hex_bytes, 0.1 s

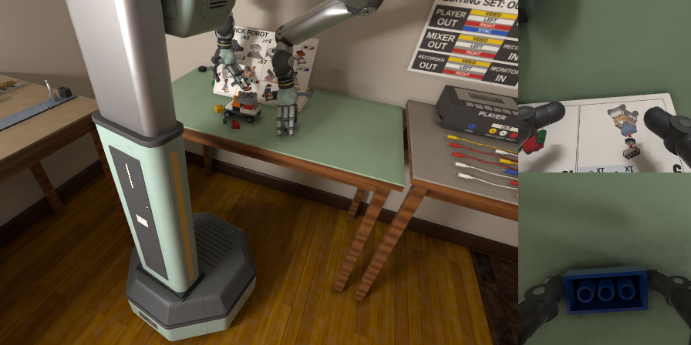R 162 534 974, 26 96 -9, -36 1 -93, 58, tips 0 -38 145, 23 89 140, 0 38 146, -23 86 141. L -115 482 1211, 1 100 0, -87 0 49, 60, tips 0 40 137, 23 -103 129, 0 -38 139, -23 -102 129. Base. Camera 1299, 4 63 78, 100 -7 0

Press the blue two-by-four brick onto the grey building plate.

8207FD7957F776D7FEA7A8008008008007ED80D8008008008007E98077FE80580280080080086F800800800800800800800800800800800800800800800
